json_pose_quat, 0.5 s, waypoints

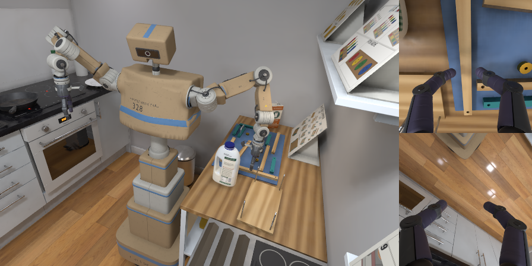R 293 -312 331, 1 0 -100, 80 61 0, 62, tips 0 -40 146, 0 39 147. L -78 551 54, 0 -1 -100, -100 1 0, 33, tips 0 25 146, 0 -24 146. Base. Camera 1006 594 837, -82 -28 -50, -36 93 7
{"right": {"position": [0.293, -0.312, 0.331], "rotation": [0.003, 0.444, 0.896, 0.001], "gripper": 0.062, "thumb": [0.000, -0.040, 0.146], "index": [0.000, 0.039, 0.147]}, "left": {"position": [-0.078, 0.551, 0.054], "rotation": [0.004, 0.702, -0.712, 0.002], "gripper": 0.033, "thumb": [0.000, 0.025, 0.146], "index": [0.000, -0.024, 0.146]}, "base": [0.000, 0.000, 0.000]}

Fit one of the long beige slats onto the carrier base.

{"right": {"position": [0.294, -0.311, 0.332], "rotation": [0.003, 0.444, 0.896, 0.000], "gripper": 0.063, "index": [0.000, 0.040, 0.147]}, "left": {"position": [-0.078, 0.551, 0.024], "rotation": [0.003, 0.702, -0.712, 0.000]}, "base": [0.000, 0.000, 0.001]}
